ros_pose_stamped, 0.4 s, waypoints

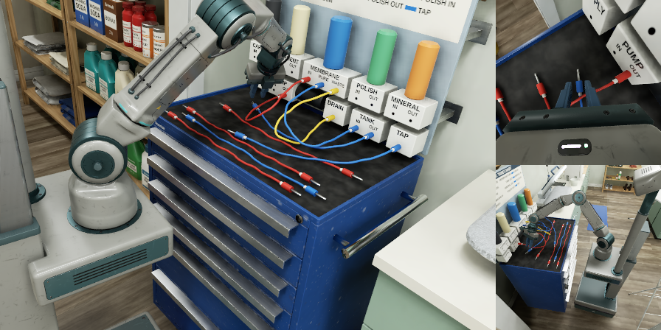R 635 196 58, 17 47 -87, 94 -34 0, 24. Base. Camera -207 -839 588, 54 67 -51, 81 -58 8
pose: {position: {x: 0.6349, y: 0.1955, z: 0.0584}, orientation: {x: -0.790, y: -0.556, z: -0.211, w: 0.150}}
gripper: {position: 0.0243}
base: {forward: 0.0000, left: 0.0000, turn_left: 0.000}

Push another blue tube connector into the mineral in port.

pose: {position: {x: 0.6360, y: 0.1924, z: 0.0247}, orientation: {x: -0.778, y: -0.571, z: -0.211, w: 0.156}}
